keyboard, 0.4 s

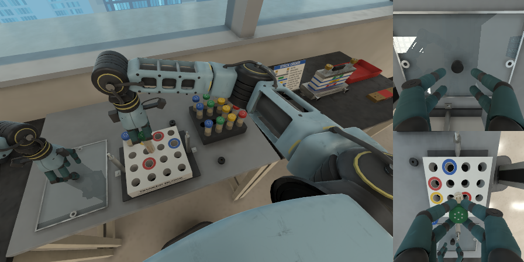R -166 408 283, 1 100 1, 33 0 -94, 5, tips 19 -10 130, 19 11 130, -19 12 130, -19 -12 130. L -453 542 222, 0 100 0, -32 0 95, 43, tips 19 29 131, 19 -30 131, -19 -30 131, -19 30 131. Base. Camera 609, 0 81 59, 100 0 0

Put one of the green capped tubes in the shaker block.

R> a48 f11 s37 x5
